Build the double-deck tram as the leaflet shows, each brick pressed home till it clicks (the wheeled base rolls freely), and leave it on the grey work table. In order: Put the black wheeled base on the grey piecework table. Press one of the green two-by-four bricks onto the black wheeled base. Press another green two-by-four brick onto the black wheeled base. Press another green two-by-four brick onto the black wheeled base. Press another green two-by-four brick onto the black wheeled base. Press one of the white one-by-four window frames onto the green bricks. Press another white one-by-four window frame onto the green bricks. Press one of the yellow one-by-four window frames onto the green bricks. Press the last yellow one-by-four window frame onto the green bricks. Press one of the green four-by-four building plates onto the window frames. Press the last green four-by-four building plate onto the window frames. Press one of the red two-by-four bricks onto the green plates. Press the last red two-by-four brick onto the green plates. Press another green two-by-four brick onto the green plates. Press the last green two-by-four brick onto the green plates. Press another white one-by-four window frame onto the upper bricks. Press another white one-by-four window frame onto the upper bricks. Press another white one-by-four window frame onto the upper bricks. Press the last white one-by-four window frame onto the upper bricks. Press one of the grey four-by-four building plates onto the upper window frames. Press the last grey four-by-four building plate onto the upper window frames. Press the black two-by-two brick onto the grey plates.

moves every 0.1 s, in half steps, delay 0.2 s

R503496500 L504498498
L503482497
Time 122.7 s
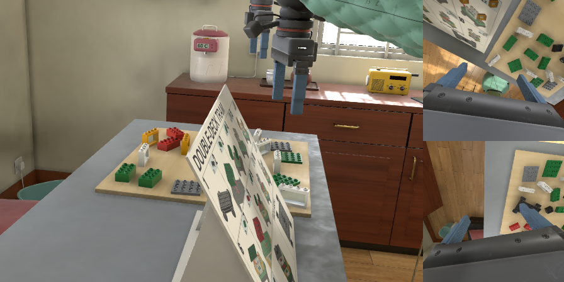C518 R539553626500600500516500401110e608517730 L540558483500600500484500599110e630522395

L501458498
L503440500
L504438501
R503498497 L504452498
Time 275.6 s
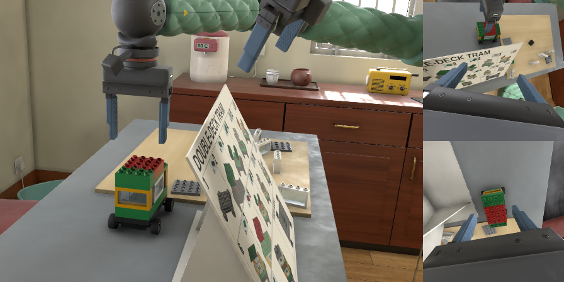C518 R472568459500600500400500509078e551517560 L522530438468587538554484583110e641528358

R508452548500436500500
R509468559500438500500
R511482566500438500500
R514494568501438498500
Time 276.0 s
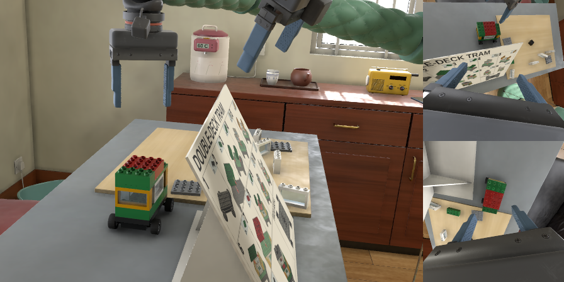C518 R473557467499600500406499465078e550510569 L522530438468587538554484583110e641528358

R517500568501436498500
R519506565498438499500
R522506565498438499500e490514554
R528506564501438498500
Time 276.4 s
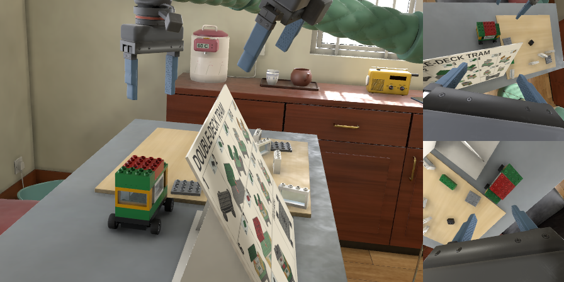C518 R476556481499600500432500427078e547509585 L522530438468587538554484583110e642528358

R534506559500436500500
R542508556500436500500
R549508548500436500500
R555506537501436498500
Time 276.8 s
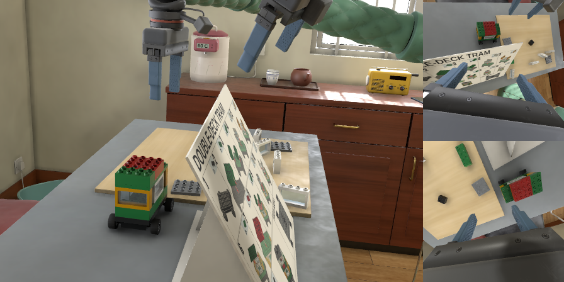C518 R482558493499600500471500404078e546509602 L522530438468587538554484583110e642528358

R561506527501438498500
R566506518501438498500
R569506510500436500500e499514517
R568506502498436499500e498512509
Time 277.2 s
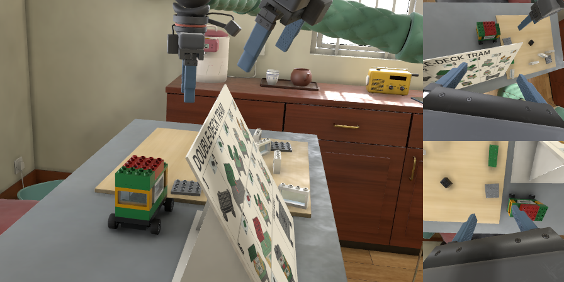C518 R494560500499600500517500401078e546511615 L522530438468587538554484583110e642528358

R567504498500438497500
R568506496501438498500
R568510493500436500500
R565518494500436500500
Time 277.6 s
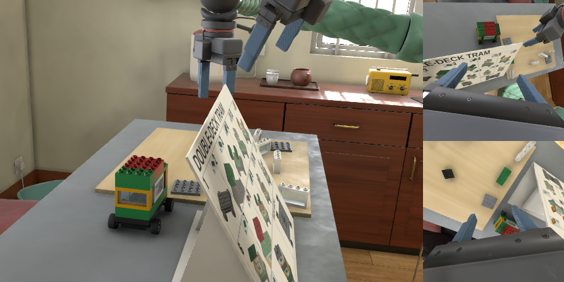C518 R507562500500600500559500419078e547513620 L522530438468587538554484583110e642528358

R561528495500438500500
R555548496500440500500
R545570498500446500500
R528602500501466498500e492558491
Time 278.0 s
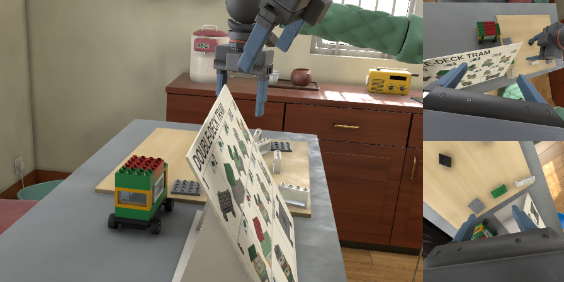C518 R520567498499600500589501454078e546516622 L522530438468587538554484583110e642528358

R513620503500486497500
R504612501
R503586503
R503552503
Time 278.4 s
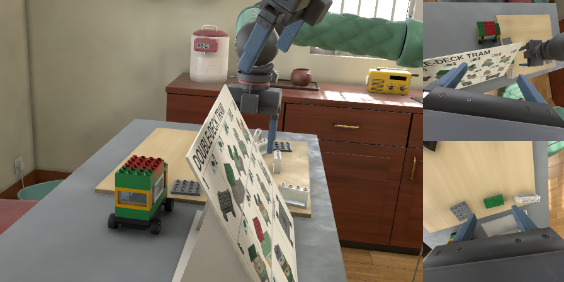C518 R525589497500600500596500473078e545527622 L522530438468587538554484583110e641528358

R503522503
R502502501
hold
hold
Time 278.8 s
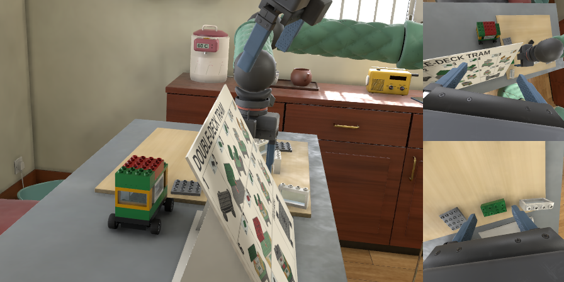C518 R525599497500600500596500473078e545534622 L522530438468587538554484583110e642528358

hold
R503510503
R503524503
R503540503
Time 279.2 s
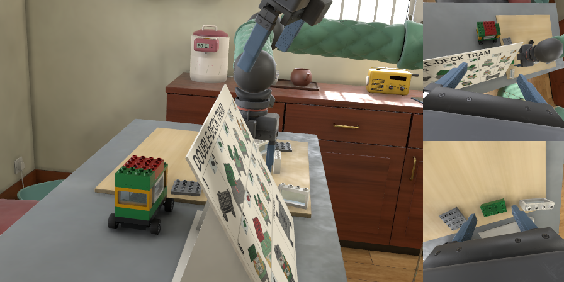C518 R525599497500600500596500473078e545534622 L522530438468587538554484583110e642528358

R502544501
R503538503
R502520504
R502506504
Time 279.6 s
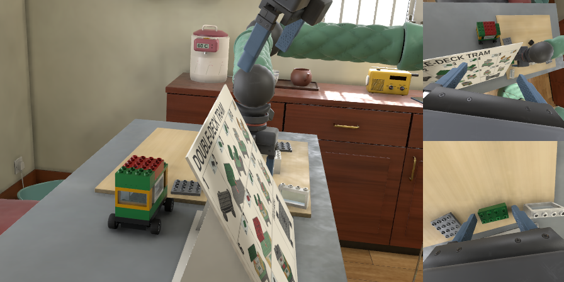C518 R525608497501600500596499473078e545538622 L522530438468587538554484583110e642528358

hold
hold
R502498501500500500473
hold
hold
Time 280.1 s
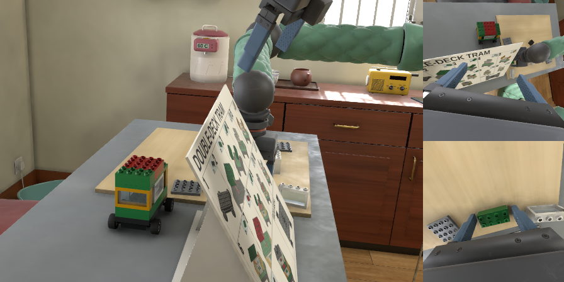C518 R525610497500600500596500473078e544540622 L522530438468587538554484583110e642528358

hold
hold
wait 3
R502482501
R500466503
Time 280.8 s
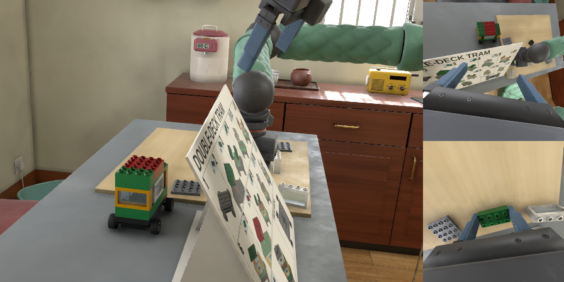C518 R525610497501600500596500473063e544540622 L522530438468587538554484583110e642528358

R494454508499506502500e499476494
R484452513500512500500e500478497
R479448516500522500500
R475452518500534500500
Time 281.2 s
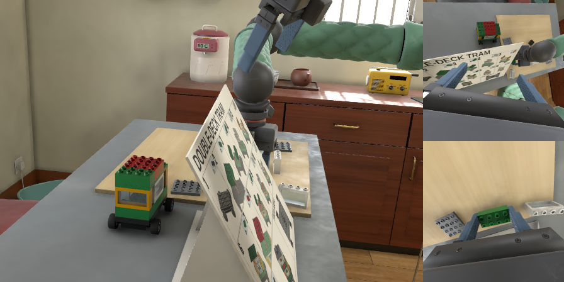C518 R524604498500600500596500470063e545537622 L522530438468587538554484583110e642528358

R468462520500546500500
R461468525500554500500
R460476527500558500500
R461480525500560503500
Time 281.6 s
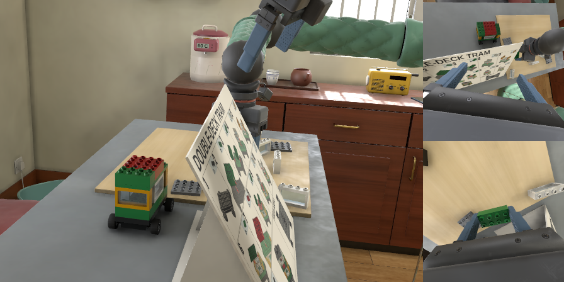C518 R518595502500600500584500446063e545532625 L522530438468587538554484583110e642527358

R461484525502562501500
R463484524500560500500
R459484521500562500500e499498494
R459484518499560502500e499494492
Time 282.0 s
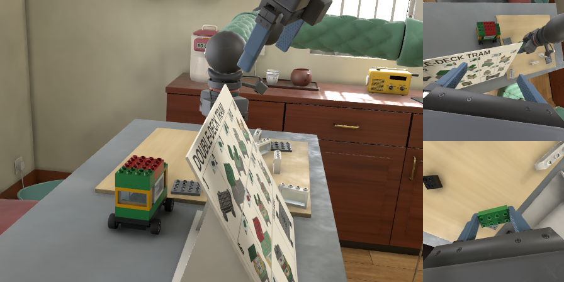C518 R510592507500600501553500415063e546530628 L522530438468587538554484583110e642527358

R459482515499562502500e499492489
R459480513499562502500
R458480507500560500500
R458482501500562500500
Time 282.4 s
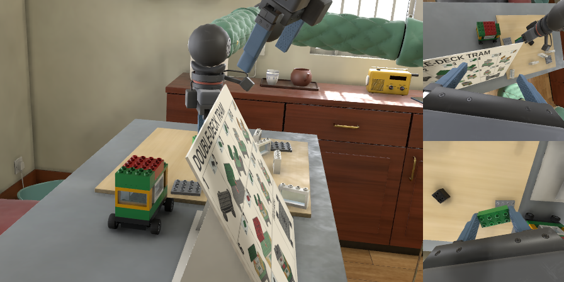C518 R501589510500600500512500401063e546527629 L522530438468587538554484583110e642528358

R459480493500562500500
R463480488499562502500
R467480481499560502500
R469480475500560500500
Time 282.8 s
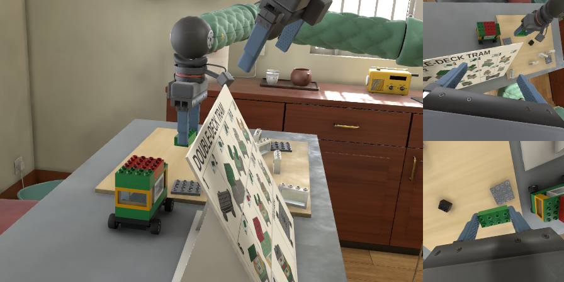C518 R491585509500600500467500406063e546526625 L522530438468587538554484583110e642528358

R473480470500560500500
R477482465500560503500
R481484464500562503500
R485484459499562502500
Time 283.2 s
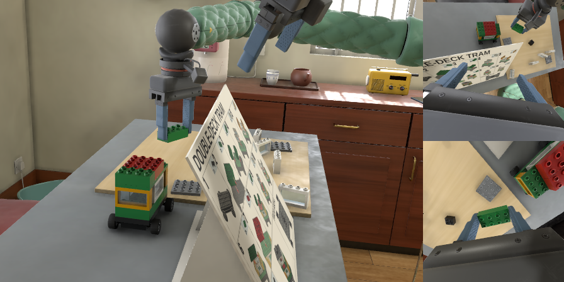C518 R485582504500600500430500428063e545524618 L522530438468587538554484583110e642528358

R486484460500562500500e497498431
R487486459500562500500e498496426
R487486456499562502500
R486488457499558502500
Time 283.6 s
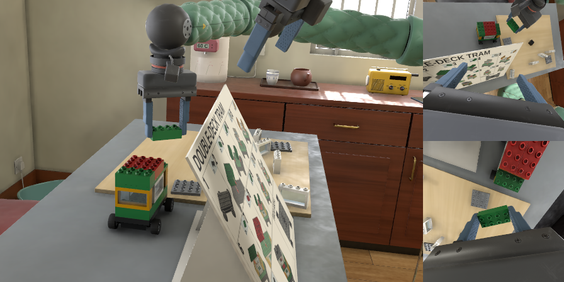C518 R481579495500600501406500466063e544522607 L522530438468587538554484583110e642528358

R486490455499550502500
R487496456500540500500
R489502463500530500500
R493504474499522502500
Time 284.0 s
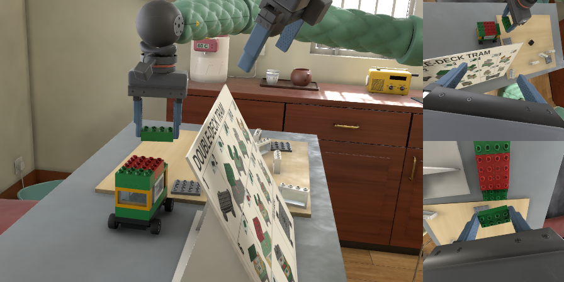C518 R478578485500600500400500505063e544520596 L522530438468587538554484583110e642528358

R497506485499512502500
R499508494
hold
hold
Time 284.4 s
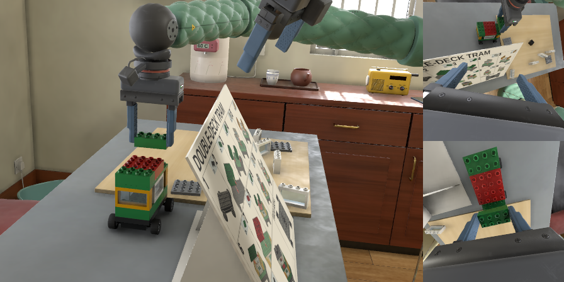C518 R476580480500600500402500518063e545521588 L522530438468587538554484583110e642528358

R502496501500500500500
hold
hold
R503498503
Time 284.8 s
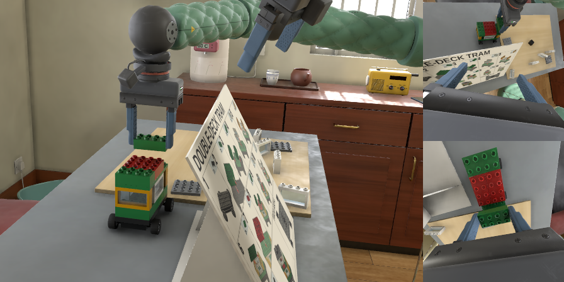C518 R476580479500600500402500518063e545522587 L522530438468587538554484583110e642528358

hold
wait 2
R502504501500502500500
R500512500500504500500
R500518500500504500500
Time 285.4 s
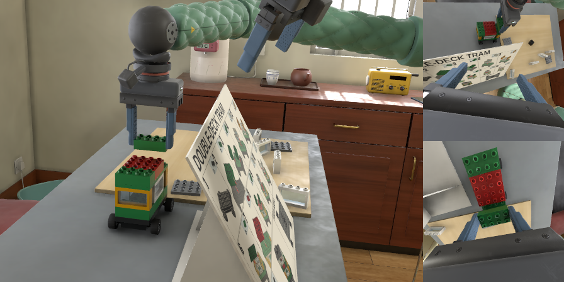C518 R476581479500600500402500518063e545522587 L522530438468587538554484583110e642528358

R502518501
R502516501
R502512501
R502508501
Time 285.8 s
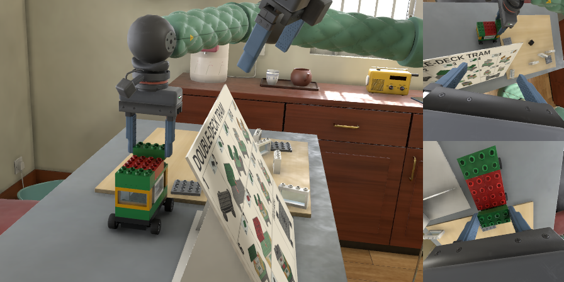C518 R475585479500600500402500520063e544524587 L522530438468587538554484583110e642528358

R502504501
R502502501
R502502501
R503502503
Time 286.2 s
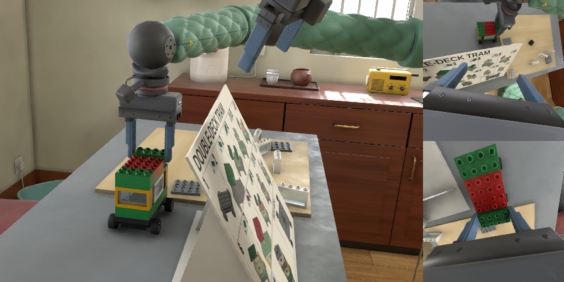C518 R475587479500600500402500520063e544525586 L522530438468587538554484583110e642528358

R503504503
R503512503
R503522503
R503528503
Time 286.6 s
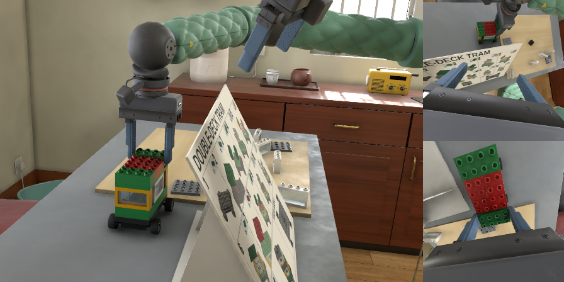C518 R475587478499600500402499520063e544526586 L522530438468587538554484583110e642528358

R503532503
hold
hold
R502518504
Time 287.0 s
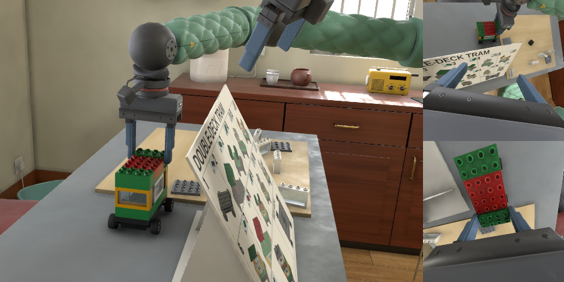C518 R475588478499600500402499520063e544526586 L522530438468587538554484583110e641528358

R502506504
R503504505
R503502505
hold
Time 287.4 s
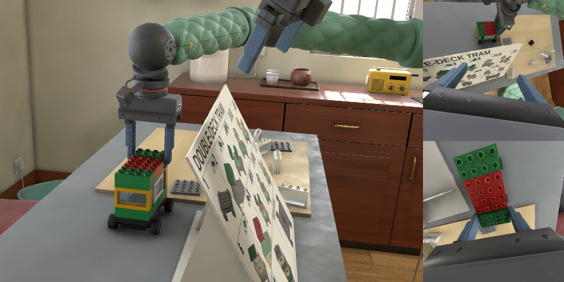C518 R475588478500600500402500520063e544526585 L522530438468587538554484583110e641528358

hold
hold
hold
hold
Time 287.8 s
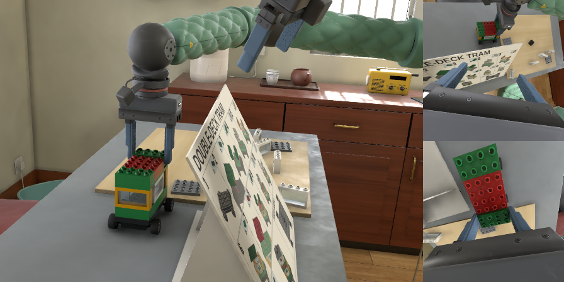C518 R475588478500600500402500520063e544526586 L522530438468587538554484583110e641528358

hold
hold
R503496503
R503492503
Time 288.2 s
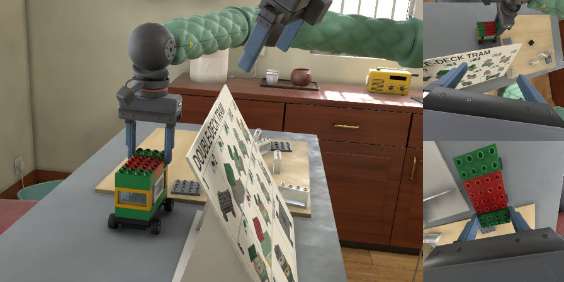C518 R475588478500600500402500520063e544526586 L522530438468587538554484583110e642528358

hold
R503492503
hold
R502496501
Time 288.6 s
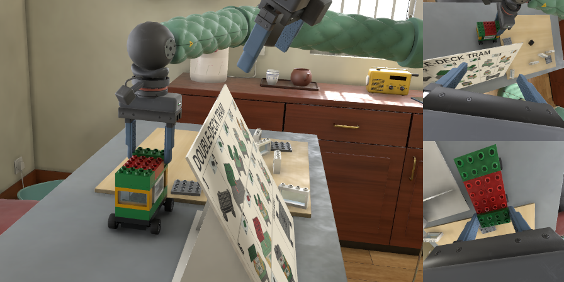C518 R475587478500600500402500520063e544526586 L522530438468587538554484583110e642528358

hold
R502500501500498500500
R502500501
R503502503
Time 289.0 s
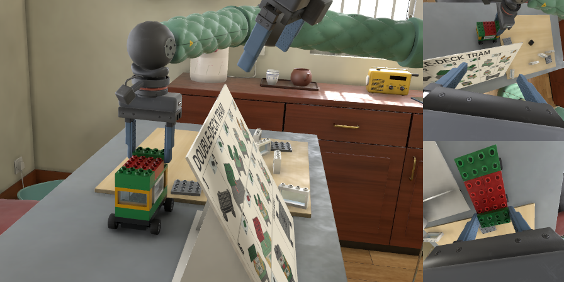C518 R475587478500600500402500520063e544526586 L522530438468587538554484583110e642528358

R503502503
R502504504
R502512504
R503520503
